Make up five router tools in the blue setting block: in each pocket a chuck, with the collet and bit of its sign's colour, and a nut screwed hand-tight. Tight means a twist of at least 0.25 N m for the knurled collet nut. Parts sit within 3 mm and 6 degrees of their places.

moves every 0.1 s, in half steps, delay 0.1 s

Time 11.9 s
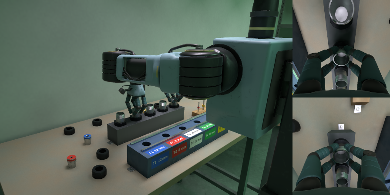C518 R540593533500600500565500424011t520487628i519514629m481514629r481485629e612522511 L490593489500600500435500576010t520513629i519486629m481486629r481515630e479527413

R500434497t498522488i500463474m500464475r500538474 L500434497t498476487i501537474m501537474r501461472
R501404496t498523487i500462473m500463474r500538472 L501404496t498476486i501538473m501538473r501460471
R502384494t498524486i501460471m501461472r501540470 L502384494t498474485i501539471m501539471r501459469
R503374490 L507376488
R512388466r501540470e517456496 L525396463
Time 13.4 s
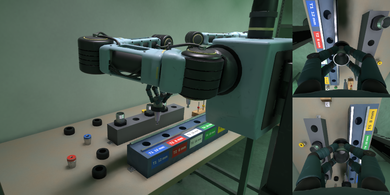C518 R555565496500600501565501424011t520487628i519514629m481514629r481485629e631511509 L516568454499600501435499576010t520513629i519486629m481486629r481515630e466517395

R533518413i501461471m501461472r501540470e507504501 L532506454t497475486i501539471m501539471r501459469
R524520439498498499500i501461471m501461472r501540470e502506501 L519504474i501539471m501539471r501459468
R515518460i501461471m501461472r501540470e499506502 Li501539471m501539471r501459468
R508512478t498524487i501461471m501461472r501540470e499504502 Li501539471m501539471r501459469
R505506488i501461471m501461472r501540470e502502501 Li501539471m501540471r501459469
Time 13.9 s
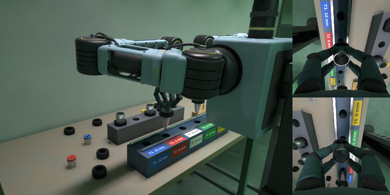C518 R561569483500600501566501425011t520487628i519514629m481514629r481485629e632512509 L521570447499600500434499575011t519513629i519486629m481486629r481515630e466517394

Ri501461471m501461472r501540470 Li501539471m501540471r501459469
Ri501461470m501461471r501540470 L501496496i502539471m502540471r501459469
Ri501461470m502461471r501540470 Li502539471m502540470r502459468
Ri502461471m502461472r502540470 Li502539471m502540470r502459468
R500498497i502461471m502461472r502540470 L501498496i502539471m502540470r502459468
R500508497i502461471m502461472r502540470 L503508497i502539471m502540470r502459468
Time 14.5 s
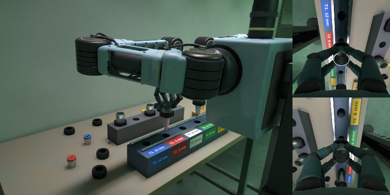C518 R561570482500600500566500425011t520487628i519514629m481514629r481485629e632512509 L521570447500600500434500575011t519513629i519486629m481486629r481515630e466517394

R500524497i502461471m502461472r502540470 L504524498i502539471m502540470r502459468
R501548496i502461471m502461472r502540470 L504550498i502539471m502540470r502459468
R501570496i502461471m502461472r502540470 L501572498i502539471m502540470r502459468
R501580496i502461471m502461472r502540470 L501582496i502539471m502540470r502459468
R503578497i502461471m502461472r502540470 L501580496i502539471m502540470r502459468
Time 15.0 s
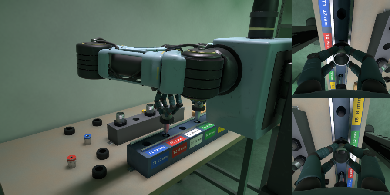C518 R561578482500600500566500425011t520487628i519514629m481514629r481485629e631515510 L522578447500600500434500575011t519513629i519486629m481486629r481515630e466520395

R503566497i502461471m502461472r502540470e490524502 L501566496i502539471m502540470r502459468
R503554497i502461471m502461472r502540470e495514503 L501554496i502539471m502540470r502459468
R501538496t497524487i502461471m502461472r502540470 L501536496i502539471m502540470r502459468
R501524496i502461471m502461472r502540470 L501524496i502539471m502540470r502459468
Ri502461470m502461471r502540469 Lt498475486i502539471m502540470r502459468
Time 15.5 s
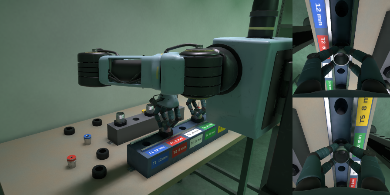C518 R561591481500600500566500425011t519486628i519514629m481514629r481486629e630520510 L522591447500600500434500575011t519513629i519486629m481486629r481515629e466526395

Ri502461471m502461471r502540470 Li502539471m502540470r502459468
Ri502461471m502461471r502540470 Li502539471m502540470r502459468
Ri502461471m502461471r502540470 Li502539471m502540470r502459468
Ri502461471m502461471r502540470 Li502539471m502540470r502459468
Ri502461471m502461471r502540470 Li502539471m502540470r502459468
R501502498t499519491i502468480m502468480r502533479 L501502498t499481491i502532480m502532480r502466478
R501500498t500507497i501488495m501488495r501512495 Lt499493498i501512495m501512495r501487495
Rt500499500i500501500m500501500r500499500 Lt500501500i500499500m500499500r500501500
R501498498t499497500i500503500m500503500r500497500 L501500498t500503500i500497500m500497500r500503500
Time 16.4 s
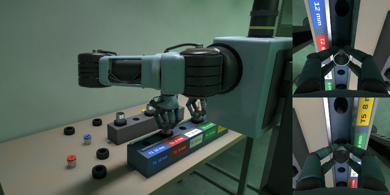C518 R561592481500600500566500425012t520486629i519514629m481514629r481485629e630520510 L522592447500600500434500575011t520514629i519486629m481486629r481516630e466527395

Rt499495500i500505500m500505500r500496500 Lt500505500i500495500m500495500r500504500
R501496498t499493501i500507501m500508501r500494501 L500498497t499508501i500492501m500492501r500507501
R500494497t499491502i500509501m500509501r500493501 L500494497t499509501i500491501m500491501r500508501
R500486497t500494502i500506501m500507501r500494501 L500486497t499506501i500493501m500494501r500505501
R500474497t500497501i500503501m500503501r500497501 L500474497i500497501
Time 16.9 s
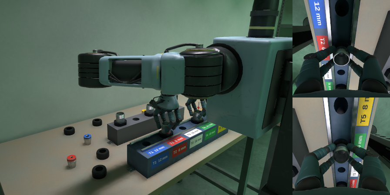C518 R561591481500600500566500425028t519478630i519522630m481522630r481478630e630520510 L522592447500600500434500575028t519522630i519478630m481478630r481523631e466527395

R500456497 L500458497
R496444502t500499500i500501500r500499500 L497444500t500501500i500499500r500501500
R475452524i500501500r500499500 L477444512i500499500
R448468551m500501500 L449454528m500499500
R422484576 L418470544
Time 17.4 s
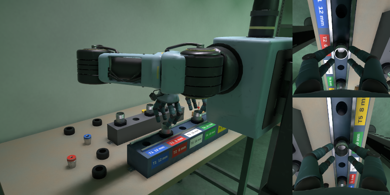C518 R560583483500600501566500425035t519474631i519526631m481525631r481475631e629517510 L520583448499600500434499575035t519526631i519474631m481475631r481526631e466523394

R404494592e432492507 L397486556
R398498600 L387494560
R395498603 L384498563
R398498602 L382498561e500496503
R402498598 L382498561e505494512
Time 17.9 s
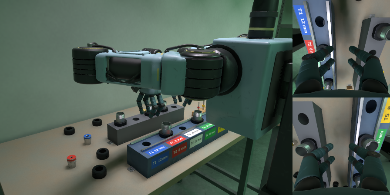C518 R541582501501600500566499425036t519474631i519526631m481526631r481474631e614517511 L501581459500600500434501575036t519526631i519474631m481474631r481526631e465523391

R412500588 L385500561
R423500574 L391502558
R444500555 L404504551
R462500536 L422506542
R479500519 L445508530
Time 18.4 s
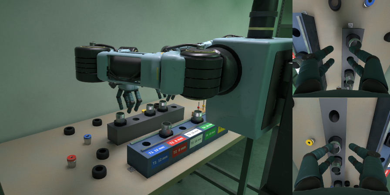C518 R526582516501600499566499425036t519474631i519526631m481526631r481474631e602518509 L481581469501600499434501575036t519526631i519474631m481474631r481526631e466522394

L464510519
hold
hold
R501498498
hold
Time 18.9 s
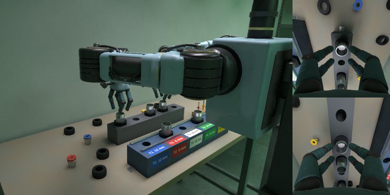C518 R523582518500600500566500425036t519474631i519526631m481526631r481474631e599518509 L473582474500600500434500575036t519526631i519474631m481474631r481526631e467523397

L501500498
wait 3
R503500500
L503498500
hold
hold
R501498498
hold
hold
R501510498 L501512498
R503526497 L500526497
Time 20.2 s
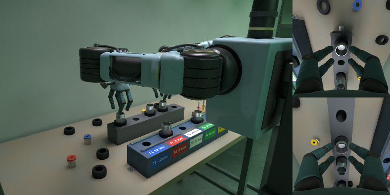C518 R524582519500600500566500425036t519474631i519526631m481526631r481474631e599519509 L473583474500600500434500575036t519526631i519474631m481474631r481526631e467523397

R503544497 L500546497
R503554497t500506500i500495500m500494500r500506500e491520498 L500554497t500495500i500505500m500505500r500494500
R503550497t500512500i500489500m500488500r500512500 L501550498t500489500i500511500m500511500r500488500
R501538498t500512500i500489500m500488500r500512500 L501538498t500489500i500511500m500511500r500488500
R501522498t500503499i500494499m500494498r500506498 L503522497t500498500i500504499m500504499r500495499
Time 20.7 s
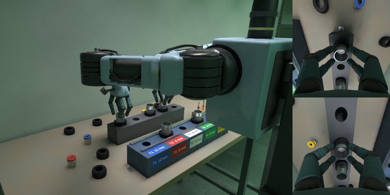C518 R524590519500600500566500425027t519479631i519522631m481522631r481478631e599521509 L473590474500600500434500575028t519522631i519477631m481478631r481522631e468527398

R501510498500502500500t500511495i500481492m500480491r500519491 L503510497500502500500t500490496i500518493m500518493r500481492
Rt500519490i500469483m500468482r500531482 Lt500481491i500530484m500530484r500469483
R501502498t500525486i500462475m500462475r500538475 Lt500474486i500537476m500537476r500461474
Rt499526485i500461472m500460472r500540472 Lt499475486i500537475m500537475r500461473
Rt499526484i500460470m500459469r500541469 Lt499478488i500534478m500534478r500464476
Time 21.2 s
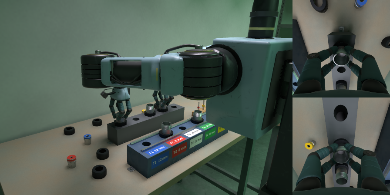C518 R524593518500600500565500424012t520486629i519514630m481515630r481485630e598522509 L473593474500600500435500576012t520514629i519486629m481486629r481515630e468528398

Rm500459470 Lt498483492i500529483m500528484r500469482
Rt499526485
R501500498m500460470
hold
R501498498 L501498498
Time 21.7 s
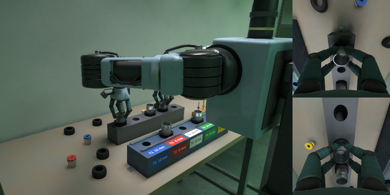C518 R524593518500600500565500424011t520487628i519514629m481514629r481486630e598522509 L473593474500600500435500576012t520514629i519485630m481486629r481515630e468528398

R501484498 L501484498
R501466498 L501466498
R501434498 L501434498t499481490i500531481m500531482r500467479
R501404496 L503404497t499478488i500535477m500534477r500463475
R502384494e503450497 L504382495t499475486i500538473m500538473r500460471
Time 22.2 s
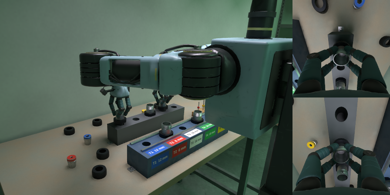C518 R523586519501600500565500424011t520487628i519514629m481514629r481486630e599520509 L473586474500600500435500576012t520514629i519485629m481486629r481515630e467525397

R509376492 L506376489t498474485i500540470m500539471r500459468
R538396485t498525486r501541469 L523398462
R573426474 L544428430
R607458461 L566460401
R626476453 L578478383
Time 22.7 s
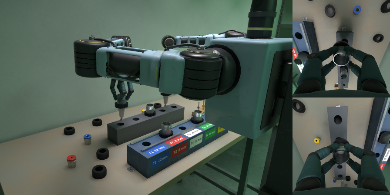C518 R529569517500600501565500424011t520487628i519514629m481514629r481486630e604513509 L476569469500600500435500576012t520514629i519486629m481486629r481514630e466518394

R634488450e625500502 L583490374e475496414
R636494451i501460469m501461470r501541469e627504493 L582496371e479496415
R636498451e628508483 L581500373e482498418
R634500450e627516475 L577502377e488500426
R633500451498498499500e624520465 L572504391e491504436
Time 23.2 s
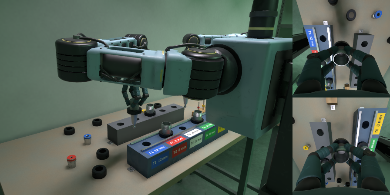C518 R554568508499600501565501424011t520487628i519514629m481514629r481486630e629513510 L491568446499600501435499576012t520514629i519486629m481486629r481514630e461517377

R627502452 L562506406e497502451
R612502458i501460469m501461470r501541468 L547508430498498499500
R594506464t497525486i501460469m501461470r501541468 L531508453
R568506473i501460469m501461470r501541468 L517506473
R546506481i501460469m501461470r501541469 L507502485
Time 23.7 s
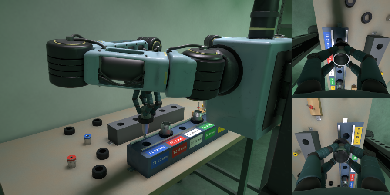C518 R578569500499600501566501425011t520487628i519514629m481514629r481486630e654518500 L502570430499600501434499575012t520514629i519486629m481486629r481514630e460518366

Rt498525486i501460469m501460470r501541469
R514500493i501460469m501460470r501541469
Ri501460469m501460470r501541469
Ri501460469m501460470r501541469
Ri501460469m501460470r501541469
Ri501460469m501460470r501541469
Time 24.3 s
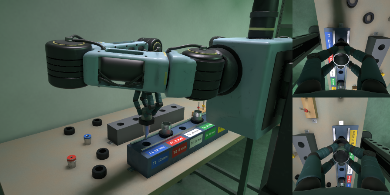C518 R581570499500600500566500425011t520487629i519514629m481514629r481486630e657519499 L502570430500600500434500575012t520514629i519486629m481486629r481514630e460518366

Ri501460469m502460470r501541469
Ri501460469m502460470r501541469
Ri502460469m502460471r502541469
Ri502460469m502460471r502541469
Ri502460469m502460471r502541469
Ri502460469m502460470r502541469
Ri502460469m502460470r502541469
Ri502460469m502460470r502541469
Rt498525487i502460469m502460470r502541469
Ri502460469m502460471r502541469
R500502497i502460469m502460471r502541469 L501504496
R500516497i502460468m502460470r502541468 L501516496
R501538496t498525486i502460468m502460470r502541468 L501538496t498475486i501540470m501539471r501459469
R501562496i502460468m502460470r502541468 L503560497i501540470m501539471r501459469
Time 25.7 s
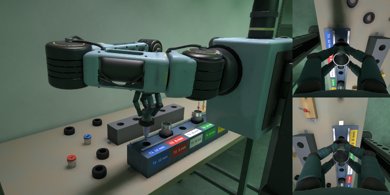C518 R581572499500600500566500425011t520486629i519514629m481514630r481486630e657520499 L502573430500600500434500575012t520514629i519486629m481486629r481514630e460519366

R501576496i502460468m502460470r502541468 L503576497i501540470m501539471r501459469
R501580496i502460468m502460470r502541468 L503580497i501540470m501539471r501459469
R503572497i502460468m502460470r502541468 L501572496i501540470m501539471r501459469
R503560497i502460468m502460470r502541468 L501560496i501540470m501539471r501459469
R503544497i502460468m502460470r502541468 L501544496i501540470m501539471r501459469
